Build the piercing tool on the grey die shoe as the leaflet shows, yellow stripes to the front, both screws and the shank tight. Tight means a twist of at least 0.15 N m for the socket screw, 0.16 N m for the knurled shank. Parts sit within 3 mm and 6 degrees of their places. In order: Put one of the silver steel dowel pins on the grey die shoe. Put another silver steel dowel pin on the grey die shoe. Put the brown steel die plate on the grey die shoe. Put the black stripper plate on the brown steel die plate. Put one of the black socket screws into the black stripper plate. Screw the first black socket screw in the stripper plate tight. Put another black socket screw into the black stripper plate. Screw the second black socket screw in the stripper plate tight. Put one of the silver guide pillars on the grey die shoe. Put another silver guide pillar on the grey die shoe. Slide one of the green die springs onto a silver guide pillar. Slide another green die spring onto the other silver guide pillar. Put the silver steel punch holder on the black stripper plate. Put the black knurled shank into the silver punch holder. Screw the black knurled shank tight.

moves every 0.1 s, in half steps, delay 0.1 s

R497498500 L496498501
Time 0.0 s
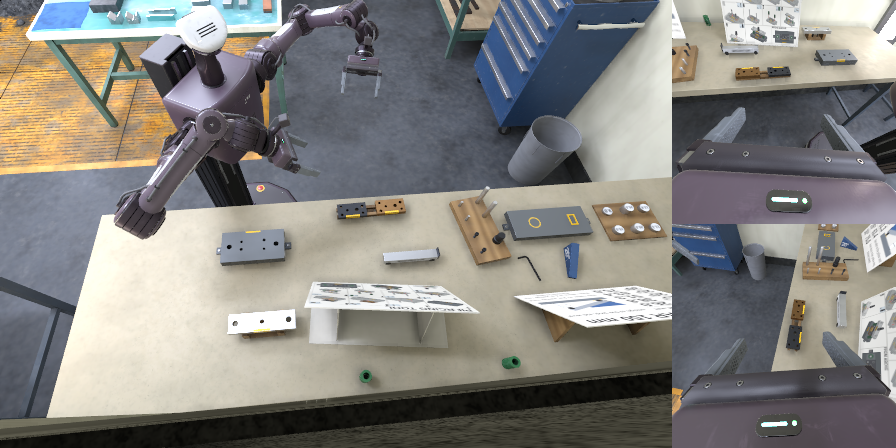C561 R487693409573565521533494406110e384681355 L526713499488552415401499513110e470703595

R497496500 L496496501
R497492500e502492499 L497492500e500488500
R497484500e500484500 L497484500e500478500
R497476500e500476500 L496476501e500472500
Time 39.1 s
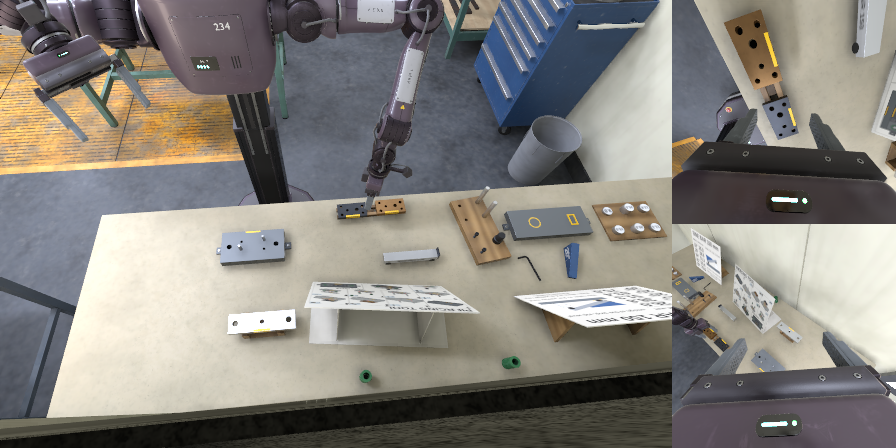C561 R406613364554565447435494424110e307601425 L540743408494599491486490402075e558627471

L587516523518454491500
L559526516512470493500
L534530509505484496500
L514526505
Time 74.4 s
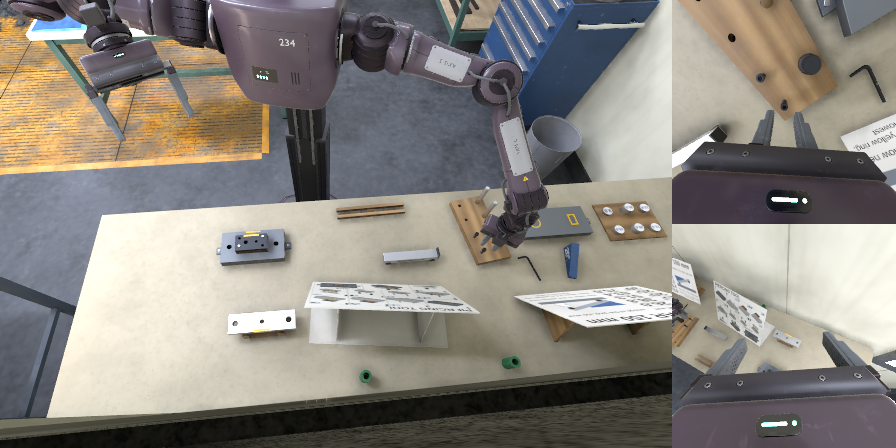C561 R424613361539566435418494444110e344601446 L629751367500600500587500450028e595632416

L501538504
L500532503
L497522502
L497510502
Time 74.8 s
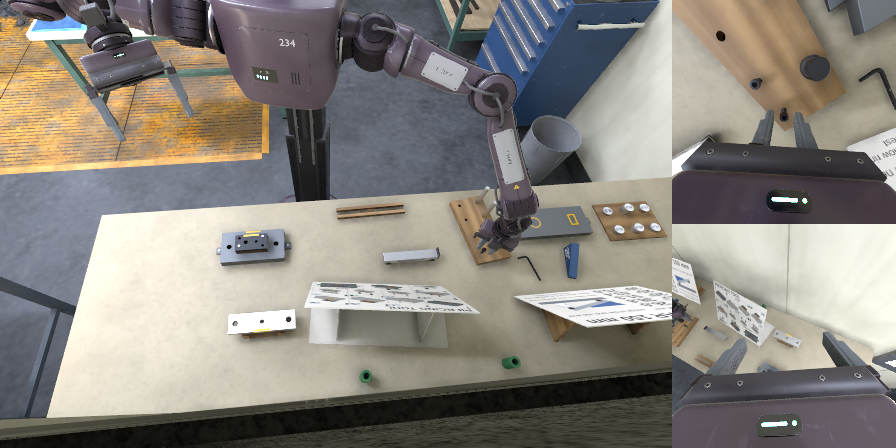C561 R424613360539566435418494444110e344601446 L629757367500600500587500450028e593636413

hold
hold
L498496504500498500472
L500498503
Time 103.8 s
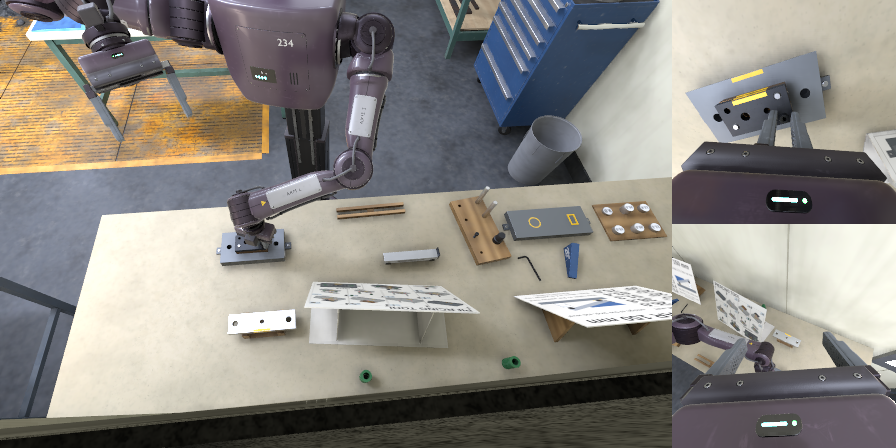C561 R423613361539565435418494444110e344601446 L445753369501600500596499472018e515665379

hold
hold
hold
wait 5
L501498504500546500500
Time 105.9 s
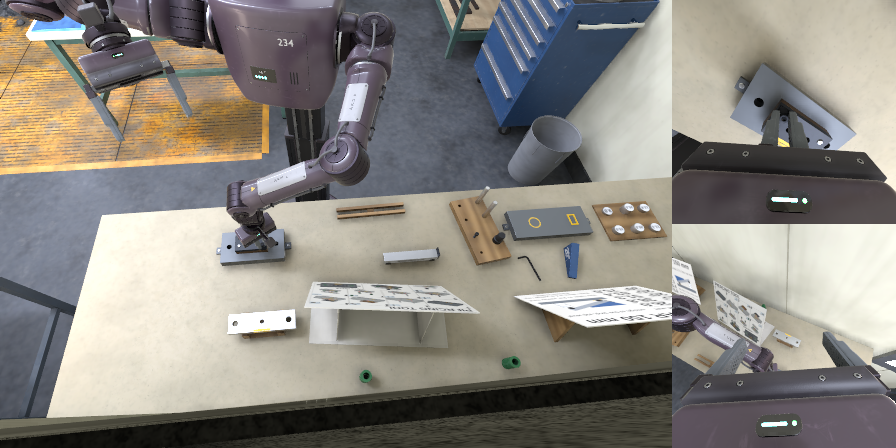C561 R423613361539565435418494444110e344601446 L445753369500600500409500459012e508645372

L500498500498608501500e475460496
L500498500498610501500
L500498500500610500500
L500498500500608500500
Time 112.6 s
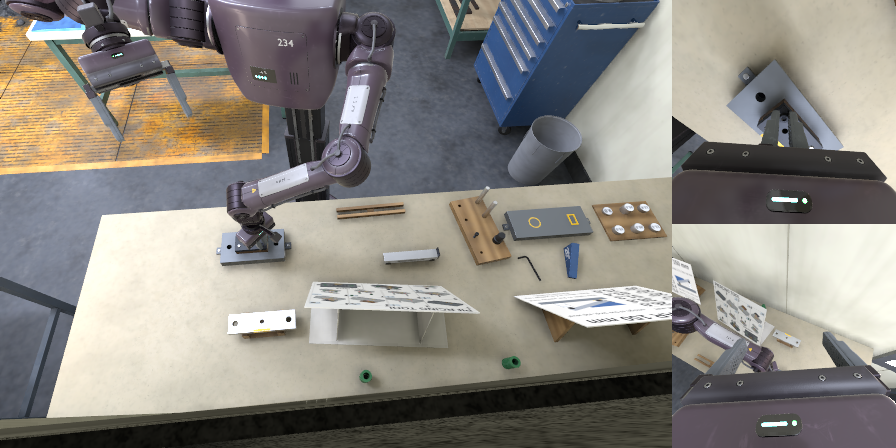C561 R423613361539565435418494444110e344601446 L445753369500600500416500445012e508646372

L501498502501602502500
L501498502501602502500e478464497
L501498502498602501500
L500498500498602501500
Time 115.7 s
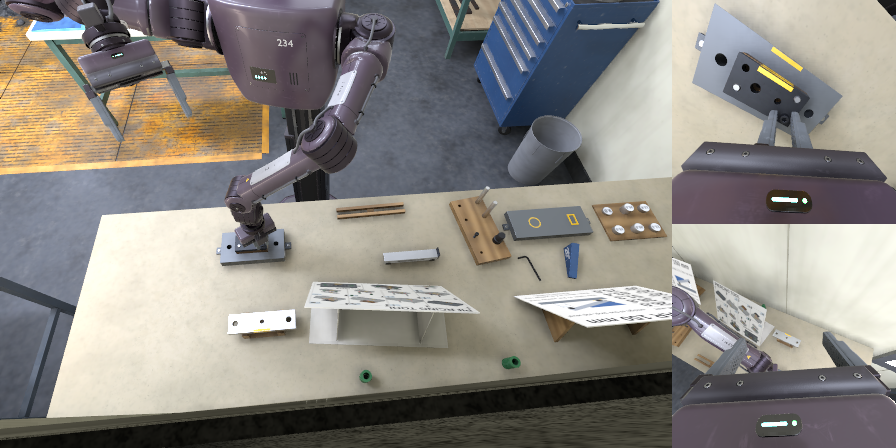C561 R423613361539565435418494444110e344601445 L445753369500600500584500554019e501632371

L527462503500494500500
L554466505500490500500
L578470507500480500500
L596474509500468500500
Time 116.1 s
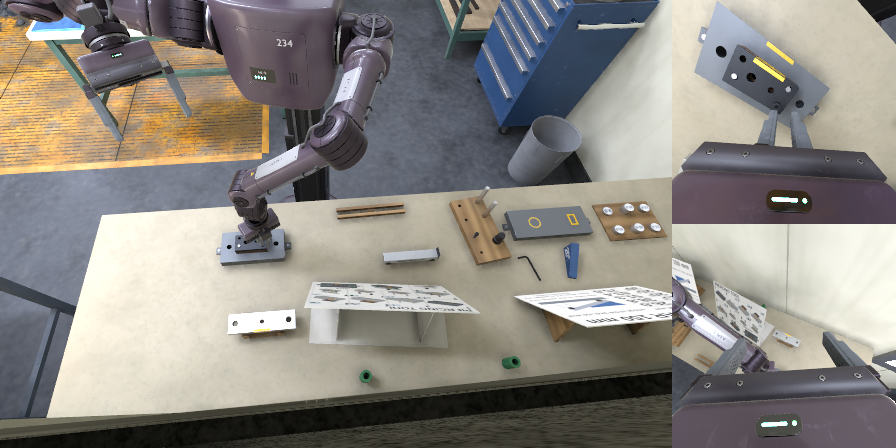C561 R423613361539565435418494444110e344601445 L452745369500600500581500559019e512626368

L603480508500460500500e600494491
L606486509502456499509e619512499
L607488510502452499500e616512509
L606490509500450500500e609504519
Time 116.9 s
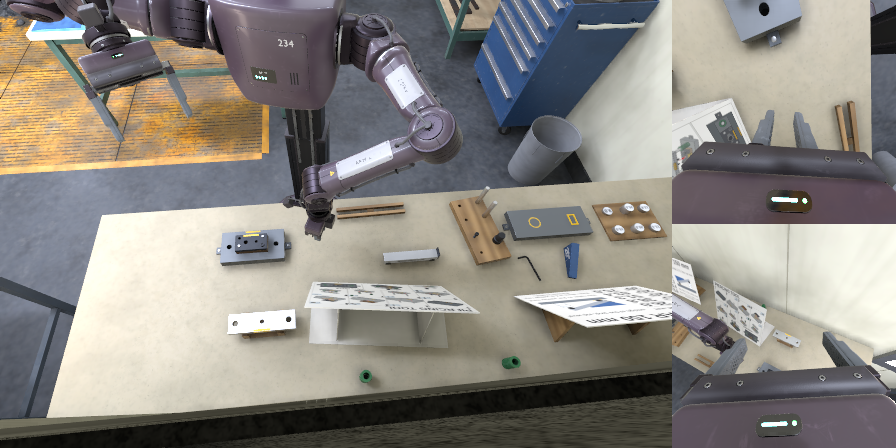C561 R423613361539565435418494444110e344601446 L498739373499600500523500597028e563627377

L606494509502450499500e597506570
L606494509502450499500e594512583
L607496510499450498500e582502586
L606496509499450498500
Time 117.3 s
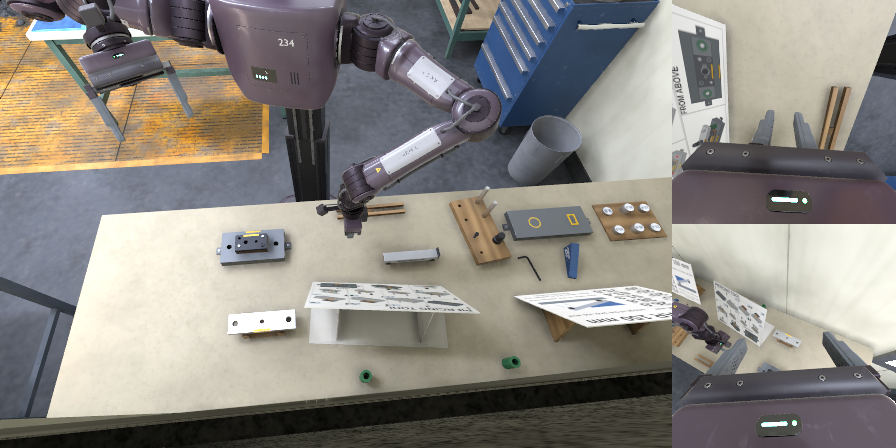C561 R424613361539565435418494444110e344601446 L522738374500600501484499599028e584628395

L606496509500450500500
L604498510500448500500
L604498510500448500500
L603498508502450499500
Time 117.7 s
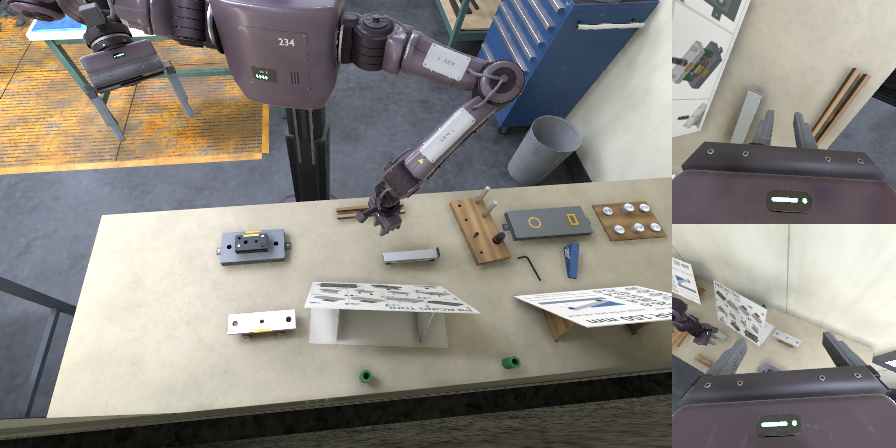C561 R424613361539565435418494444110e344601446 L545737376499600500447499585028e596627417

L605498507500450497500
L604498510499450498500
L604500510500450500500
L604500510500450500500
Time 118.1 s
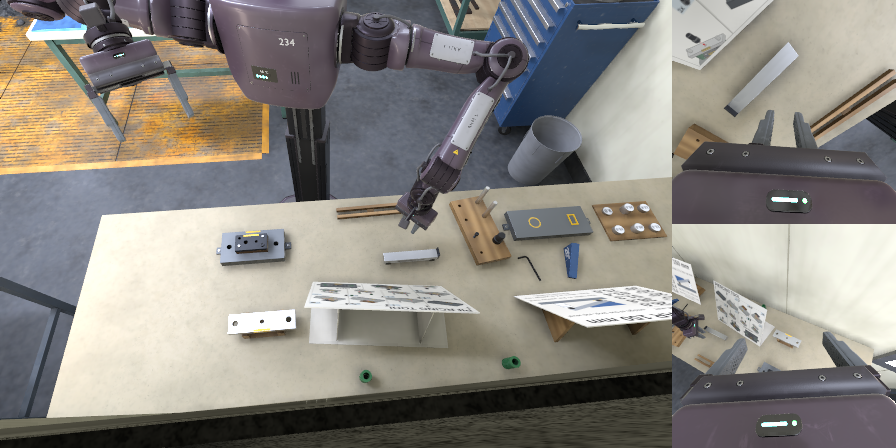C561 R424613360539566435418494444110e344601445 L568737378499600500419499559028e600627433

L602500509499450498500
L603500508499450498500
L604504510500452500500e500504520
L604506510500452500500e500506510
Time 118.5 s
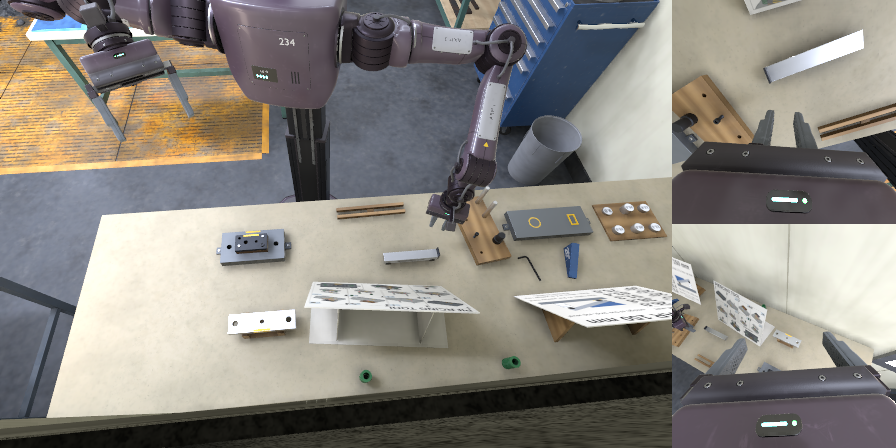C561 R424613361539565435418494444110e344601445 L592737379499600500403499524028e600626441

L602506509499452498500e502504499
L602508509500456497500e497500490
L593514511502466499500
L581516505500476500500
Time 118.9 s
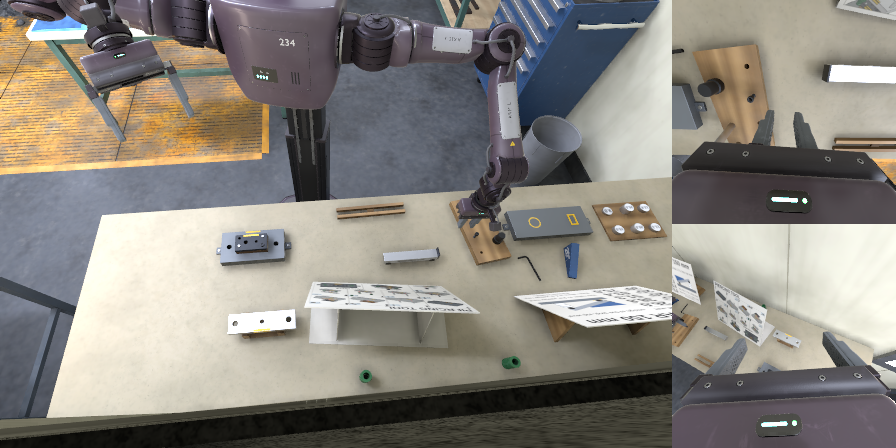C561 R424613361539565435418493444110e344601445 L617740381499600500401499487028e600627439

L556522506499486498500
L535524504499494498500
L515522504499498498500
L502518503
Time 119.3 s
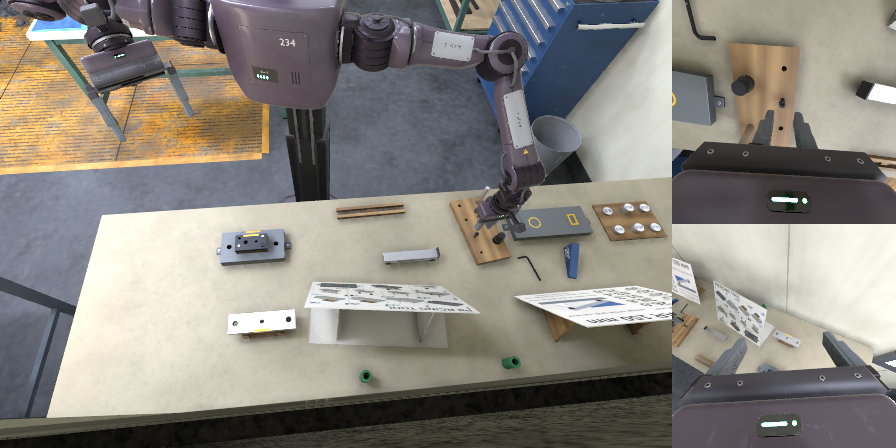C561 R424613360539566435418494444110e344601446 L626745382499600500402499480028e600627432

hold
L498500504
hold
hold
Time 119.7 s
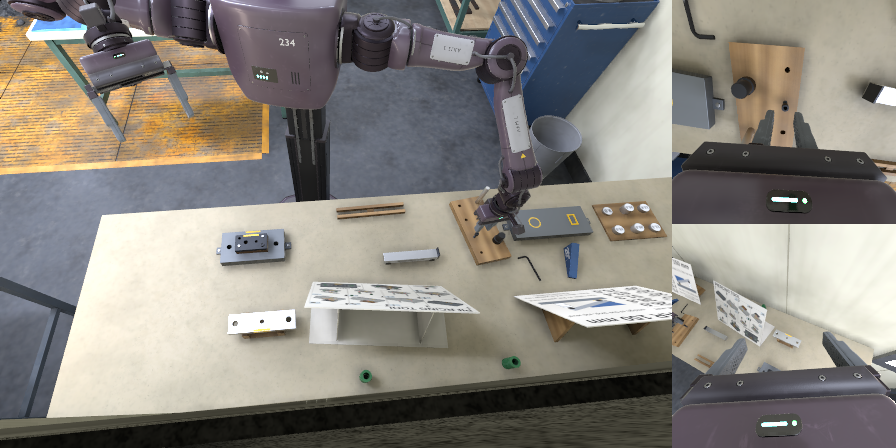C561 R424613361539566435418494444110e344601446 L626747382500600500402500480028e599627432

hold
hold
L496498501
hold
L496498501
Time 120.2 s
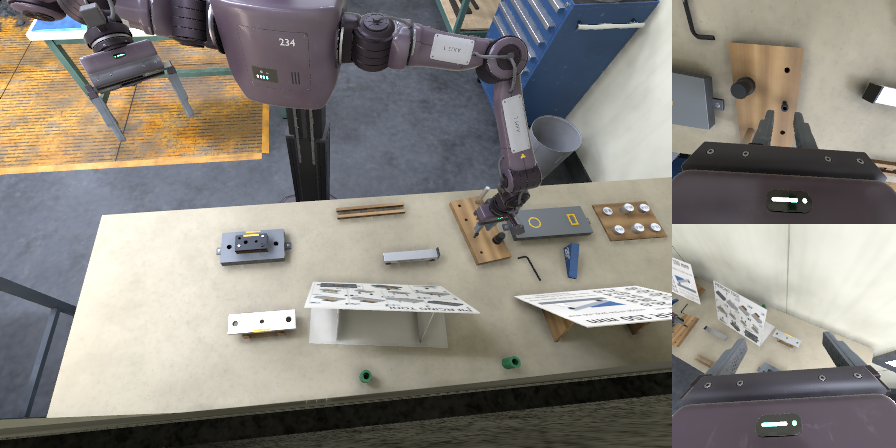C561 R424613361539566435418494444110e344601446 L626747382500600500402500480028e599627431

hold
hold
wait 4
L498508504
L498522504
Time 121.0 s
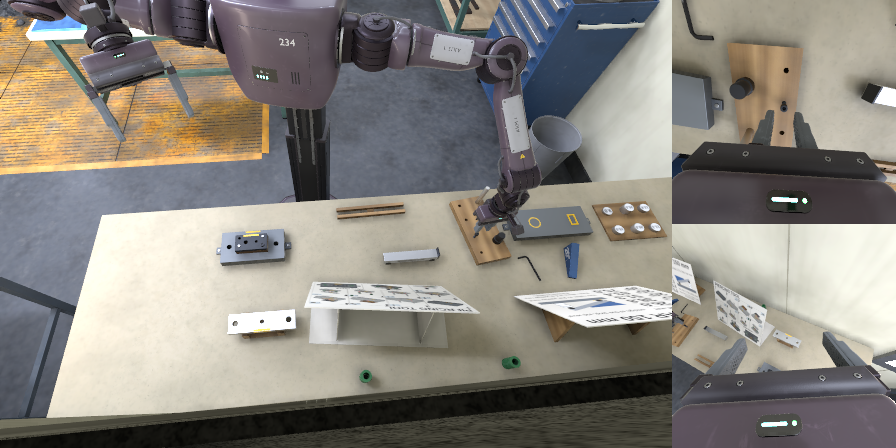C561 R424613361539566435418494444110e344601446 L626748381500600500402500480028e599627431

L498532504
L498536504
L498530501
L498520501
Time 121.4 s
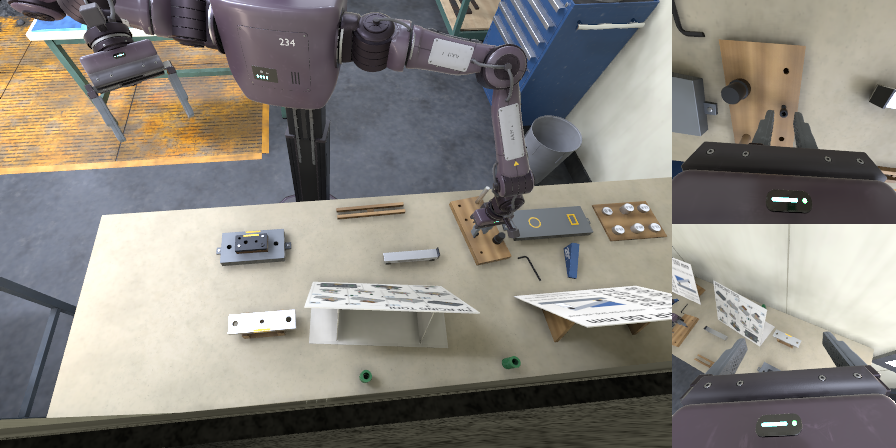C561 R424613360539566435418494444110e344601445 L626755382499600500402499480028e598629424

L498510504
Le496508498
hold
L498498504502500499472
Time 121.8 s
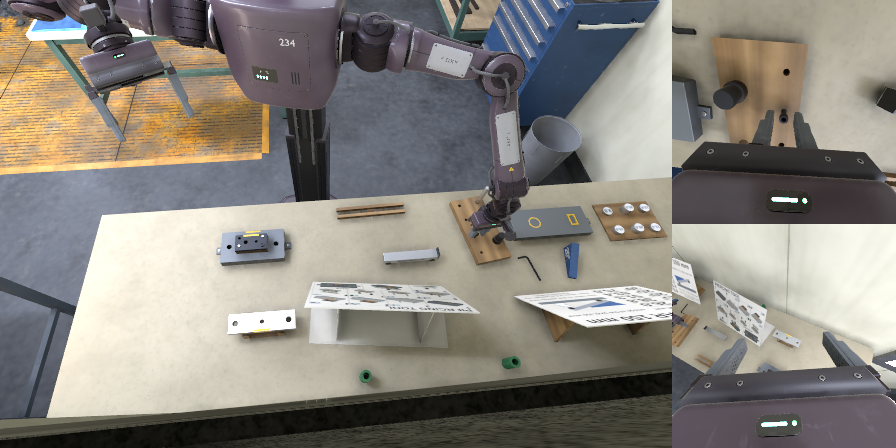C561 R424613361539566435418494444110e344601446 L626758382500600500402500480028e598630423

hold
hold
hold
L500496503
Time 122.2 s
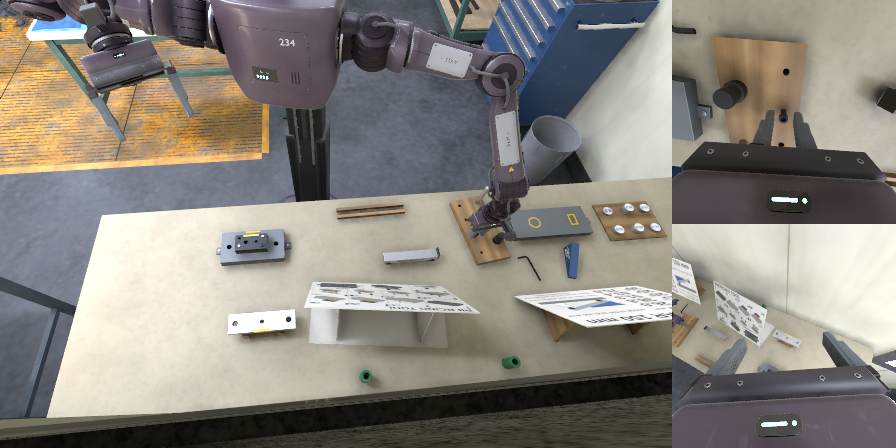C561 R424613360539566435418494444110e344601445 L625758382500600501402500480013e598630423

hold
hold
L498498501
hold
hold
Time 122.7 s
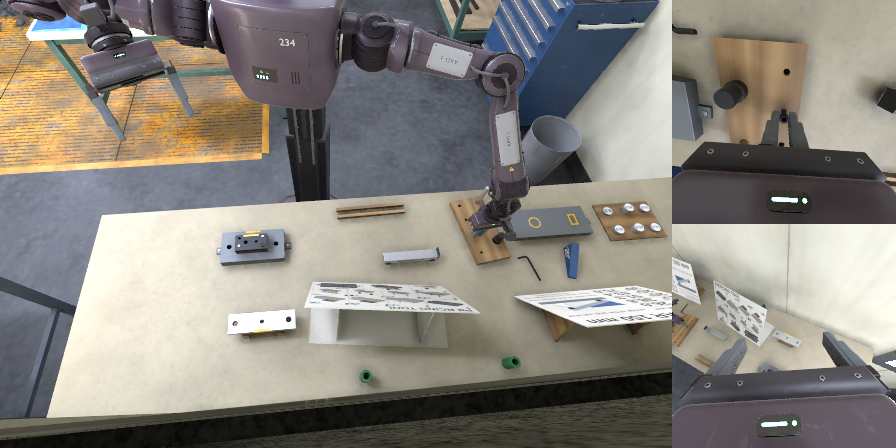C561 R424613361539566435418494444110e344601446 L626757382500600500402500480012e598630423

hold
L498486504
L498474504
L497468502500498500500
L493468500
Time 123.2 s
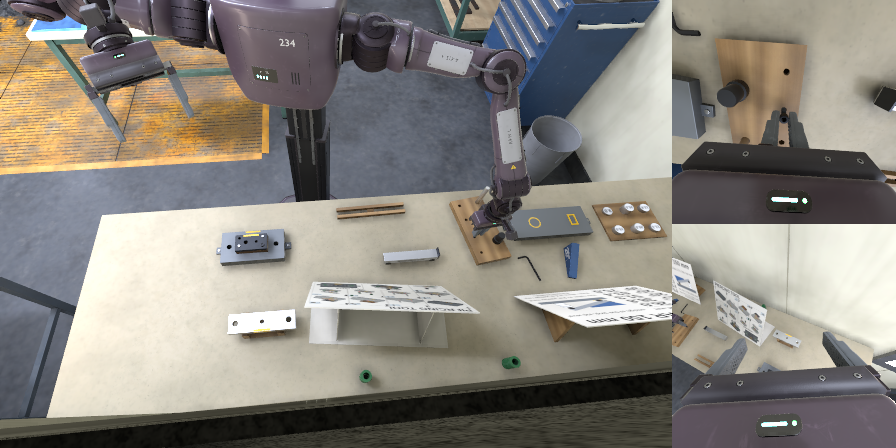C561 R424613360539566435418494444110e344601446 L626754382500600500402500480012e599628427

L476468501500496500500
L450466500500492500500
L426470500500486500500
L408472501500478500500
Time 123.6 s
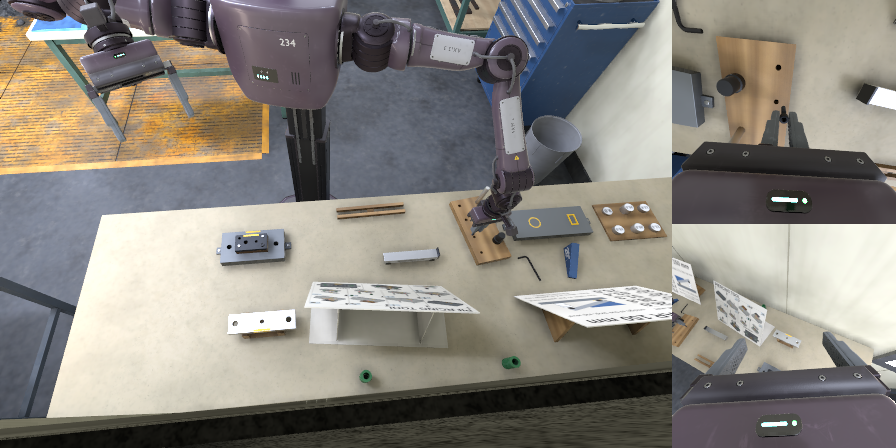C561 R424613360539566435418494444110e344601446 L616747381500600500404500473012e600626434

L400476499500470500500
L394480499500466500500
L394484499500462500500
L394486499500460500500
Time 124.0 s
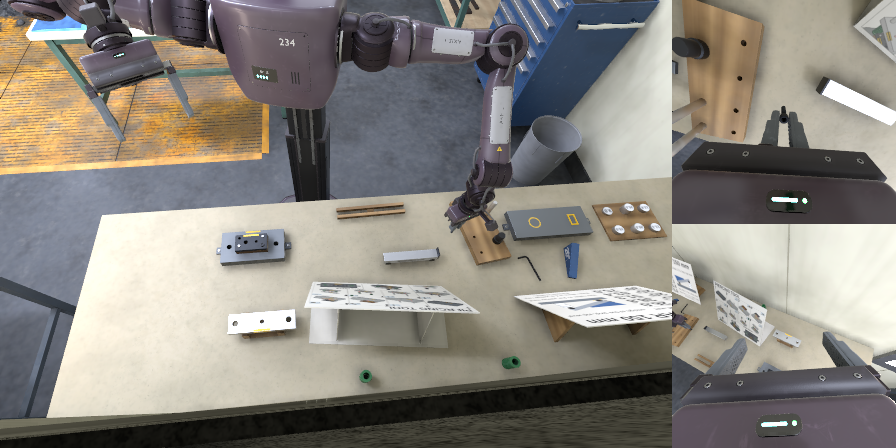C561 R424613361539566435418494444110e344601445 L596743381501600500412501453012e600625437

L393486497500460503500
L394486499500460503500
L394488501500460500500
L393488500500460500500
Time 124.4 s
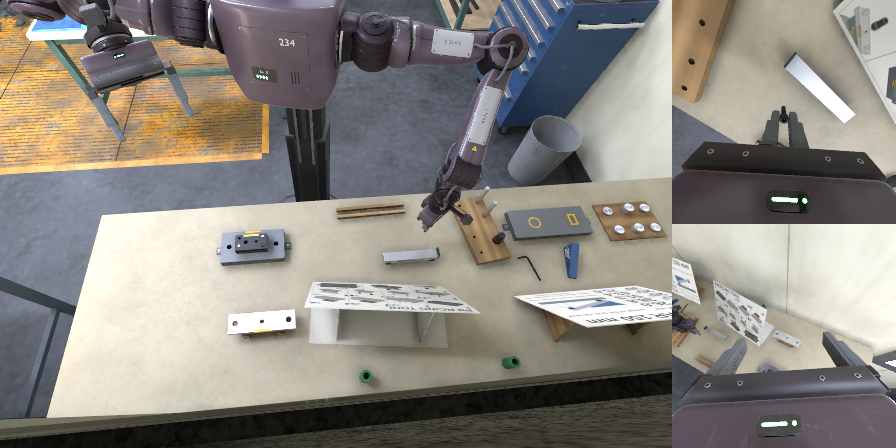C561 R424613360539566435418494444110e344601445 L573740380500600500430500429012e600626432

L393488497500460500500
L393490500500460500500
L393492500500458500500
L394492499501458502500e470514415
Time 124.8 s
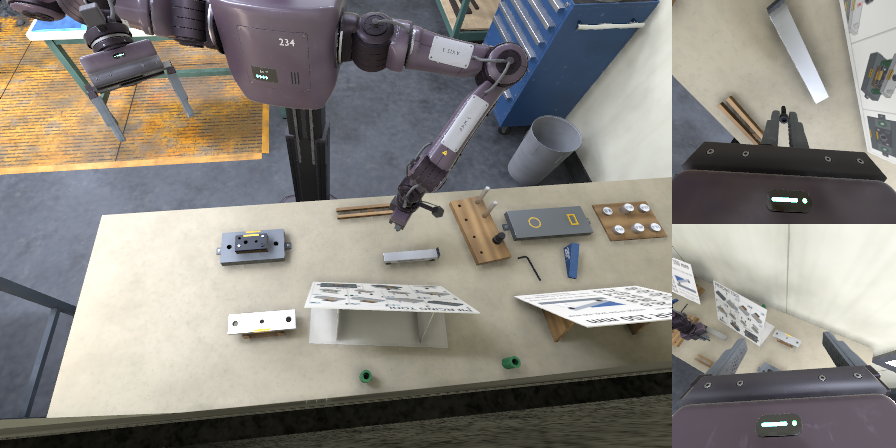C561 R424613361539566435418494444110e344601445 L549738379500600500455500411012e596629418

L394492499501460502500
L394490499500460500500
L396492500500458500500
L394494499500458500500
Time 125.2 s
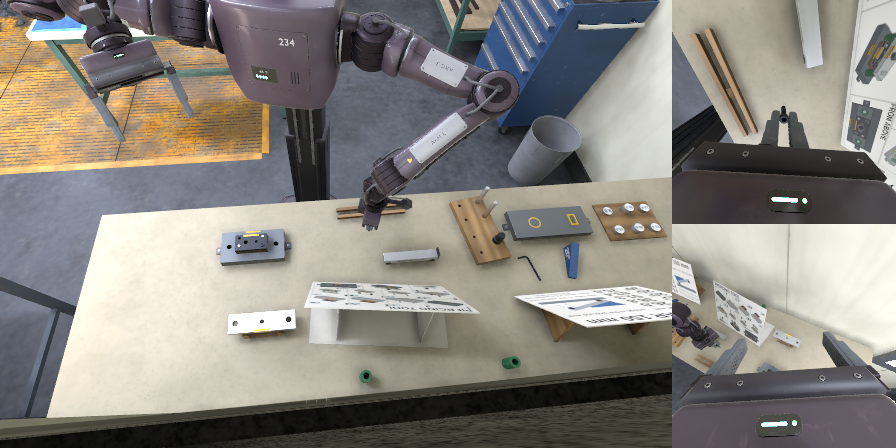C561 R424613360539566435418494444110e344601445 L526736378500600500484500401012e586633399

L394494499500460500500
L394494499500460500500e413520420
L394494499500458500500
L394494499500458500500
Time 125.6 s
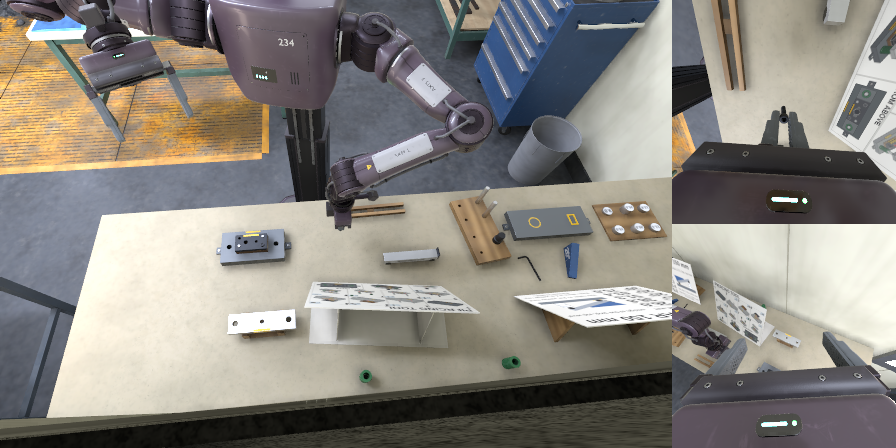C561 R424613361539566435418494444110e344601446 L503735378500600500515500401012e568639382

L393494500500458500500e397506442
L394496501498460501500e388486446
L396496497498460501500e387488459
L397498499500458500500e389492471
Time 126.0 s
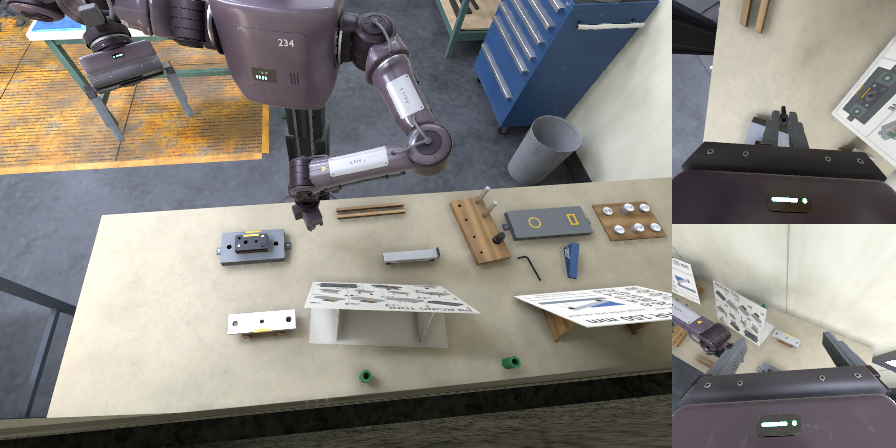C561 R424613361539565435418494444110e344601446 L476735377500600500548500412012e544638371

L397498499500458500500e389492481
L396498497498460501500e400504492
L396500497500462503500e402514503
L397504499500464503500
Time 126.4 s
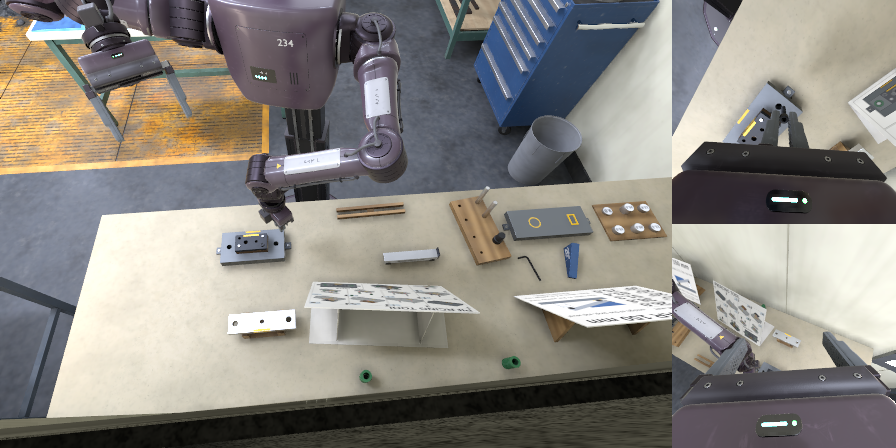C561 R423613361539565435418494444110e344601446 L452735376500600500572500431012e520639368

L399506498498466501500
L403508500500470500500
L416512500500478500500
L436518500498488501500
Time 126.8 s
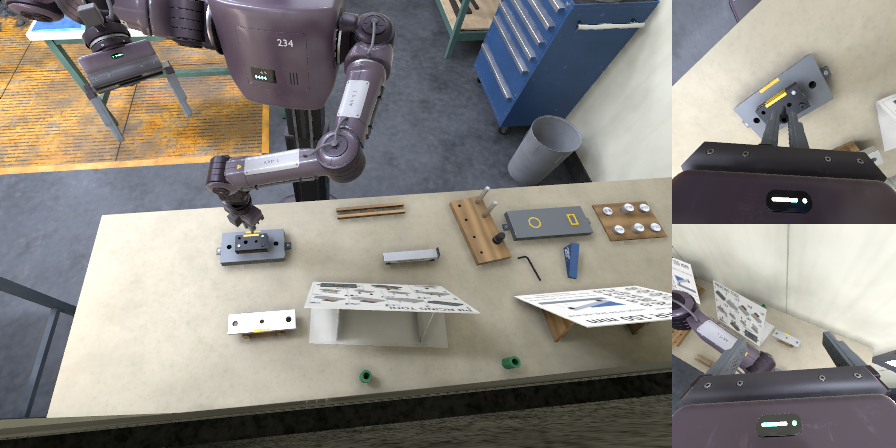C561 R423613361539565435418494444110e344601445 L431737375501600501586500449012e500643374

L460520500
L483520500498498501500
L498516501
L504512502
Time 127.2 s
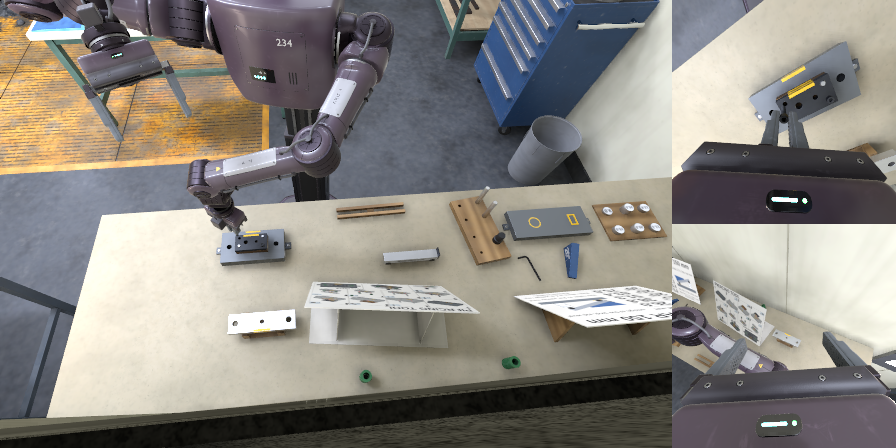C561 R423613361539565435418494444110e344601445 L425741375500600500587500451012e493646377

hold
L501500502
hold
hold
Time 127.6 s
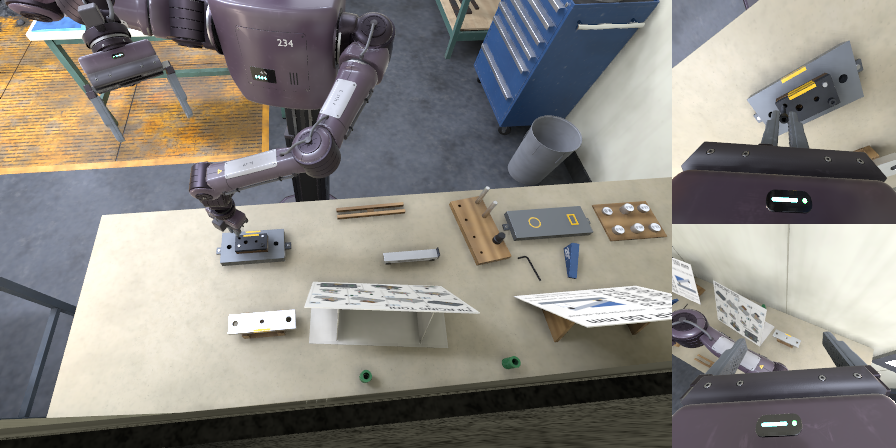C561 R423613361539565435418494444110e344601445 L425742375500600500587500451012e493646378

hold
hold
L506498501
L508498501
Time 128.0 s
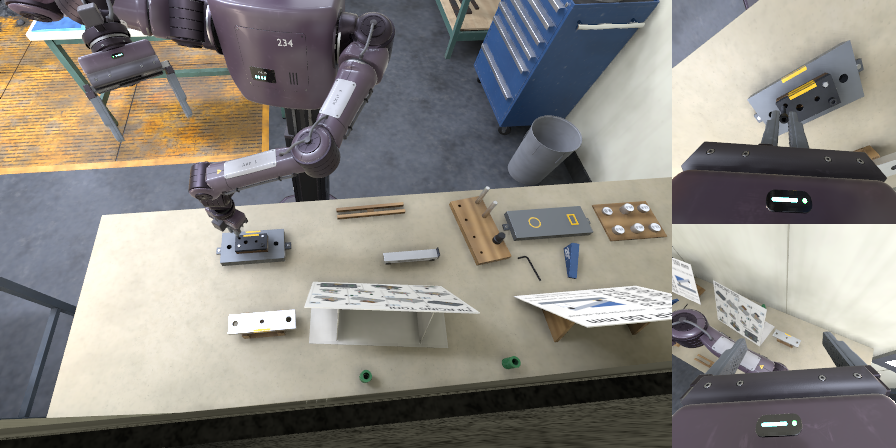C561 R423613361539565435418494444110e344601445 L425742375500600500587500451012e493646377

hold
hold
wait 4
L504502502
L503506500
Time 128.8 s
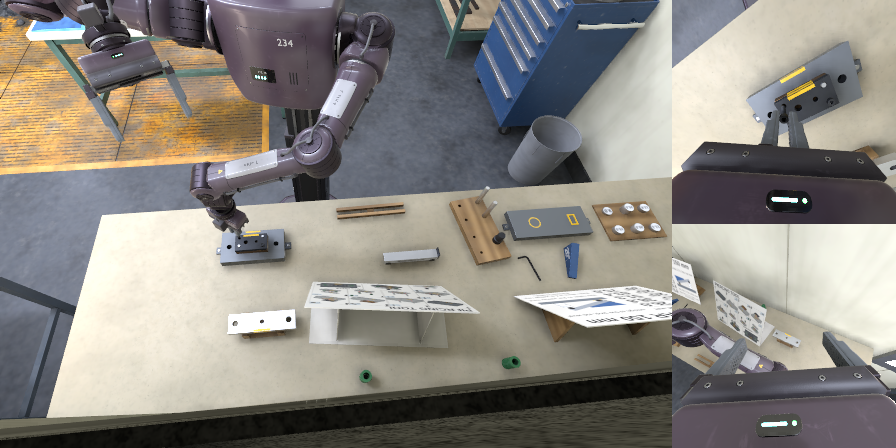C561 R423613361539565435418494444110e344601445 L425743375500600500587500451012e494646377

L503508500
L503508500
L503508500
L502508503
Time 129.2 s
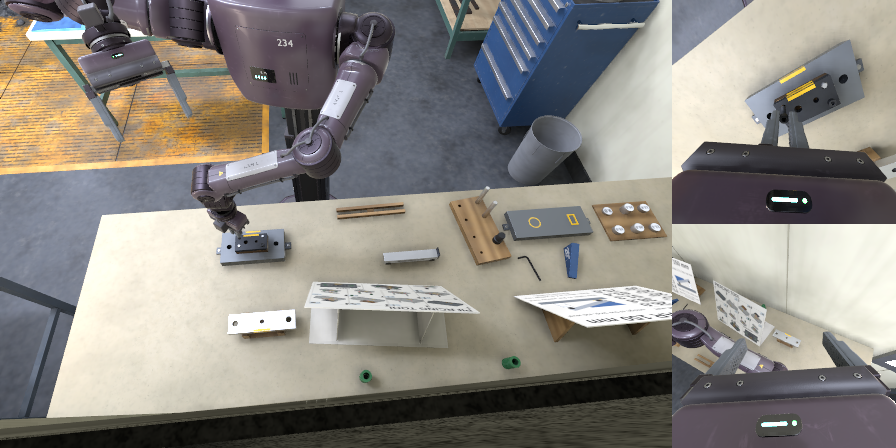C561 R423613361539565435418494444110e344601445 L425745375500600500587500451012e494648378

L502508503
L502508503
L502508503
L504508502
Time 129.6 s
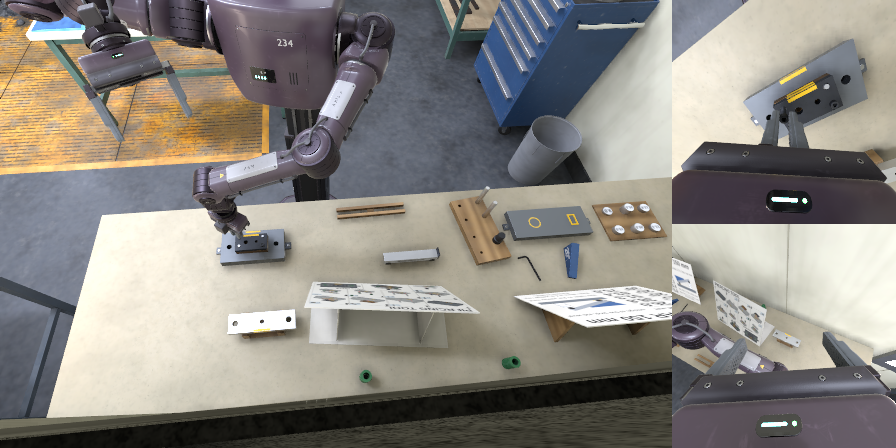C561 R423613361539565435418494444110e344601445 L425747375500600500587500451012e493649378

L504508502
L501508502
L501508502
L502508503
